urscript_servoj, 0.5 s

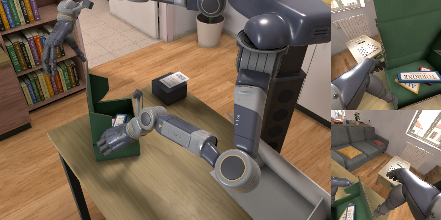R joints 28 91 -75 64 104 -64 -1, 609 -38 337, -16 28 -95, 76 65 6, 96, tips 15 -12 123, 21 106 124, 4 106 126, -12 107 122, -27 101 104. L joints 59 58 -107 105 29 -45 78, 484 90 92, 2 -46 -89, -100 -7 1, 93, tips 16 8 124, 21 -100 125, 4 -100 125, -12 -101 122, -27 -98 106. Torso joints 587. Base. Camera 447 888 903, -12 -75 -65, -98 17 -1
servoj([0.4802, 1.5889, -1.3048, 1.1138, 1.8074, -1.1214, -0.0201]) # right
rq_move(0) # right
set_thumb([0.015, -0.012, 0.123]) # right
set_index([0.021, 0.106, 0.124]) # right
set_middle([0.004, 0.106, 0.126]) # right
set_ring([-0.012, 0.107, 0.122]) # right
set_little([-0.027, 0.101, 0.104]) # right
servoj([1.0235, 1.0091, -1.8714, 1.8310, 0.5145, -0.7941, 1.3605]) # left
rq_move(7) # left
set_thumb([0.016, 0.008, 0.124]) # left
set_index([0.021, -0.100, 0.125]) # left
set_middle([0.004, -0.100, 0.125]) # left
set_ring([-0.012, -0.101, 0.122]) # left
set_little([-0.027, -0.098, 0.106]) # left
set_torso([0.587])
set_base([0.000, 0.000, 0.0000])

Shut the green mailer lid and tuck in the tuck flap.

servoj([0.4750, 1.5884, -1.3042, 1.1024, 1.8093, -1.1240, -0.0265]) # right
set_thumb([0.015, -0.013, 0.123]) # right
set_index([0.021, 0.106, 0.125]) # right
set_little([-0.028, 0.104, 0.102]) # right
servoj([1.0194, 0.9920, -1.8813, 1.8136, 0.4941, -0.7870, 1.3604]) # left
rq_move(50) # left
set_thumb([0.015, 0.001, 0.125]) # left
set_index([0.021, -0.097, 0.126]) # left
set_middle([0.004, -0.098, 0.125]) # left
set_little([-0.028, -0.100, 0.104]) # left
set_torso([0.586])
set_base([0.000, 0.000, -0.0005])
